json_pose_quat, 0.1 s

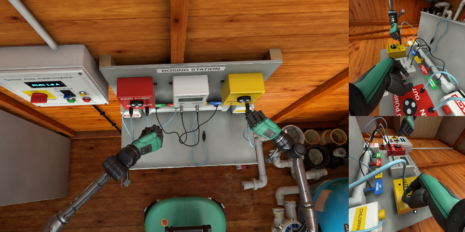R 593 -244 199, 88 27 -39, 0 82 57, 0, tips 15 38 124, 16 55 125, 7 44 70, -9 40 63, -21 39 56. L 524 146 260, 78 0 -63, 0 100 0, 10, tips 15 -29 124, 15 -65 125, 6 -43 74, -10 -40 66, -21 -39 59. Camera 333 77 1156, 26 -2 -97, -4 -100 1
{"right": {"position": [0.593, -0.244, 0.199], "rotation": [0.490, 0.154, 0.818, 0.259], "gripper": 0.000, "thumb": [0.015, 0.038, 0.124], "index": [0.016, 0.055, 0.125], "middle": [0.007, 0.044, 0.070], "ring": [-0.009, 0.040, 0.063], "little": [-0.021, 0.039, 0.056]}, "left": {"position": [0.524, 0.146, 0.260], "rotation": [0.429, 0.000, 0.903, 0.002], "gripper": 0.010, "thumb": [0.015, -0.029, 0.124], "index": [0.015, -0.065, 0.125], "middle": [0.006, -0.043, 0.074], "ring": [-0.010, -0.040, 0.066], "little": [-0.021, -0.039, 0.059]}}

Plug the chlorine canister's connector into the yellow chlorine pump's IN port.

{"right": {"position": [0.597, -0.245, 0.198], "thumb": [0.016, 0.056, 0.118], "index": [0.019, 0.038, 0.118], "middle": [0.007, 0.044, 0.067], "ring": [-0.010, 0.040, 0.060], "little": [-0.020, 0.040, 0.055]}, "left": {"position": [0.524, 0.145, 0.260], "gripper": 0.011}}
